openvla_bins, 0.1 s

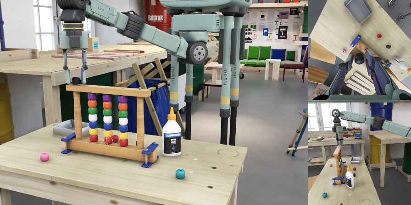R -253 -81 1070, 0 97 23, 96 -7 29, 35. Camera 414, 0 -97 -23

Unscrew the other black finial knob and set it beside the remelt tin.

128 128 128 128 152 133 0
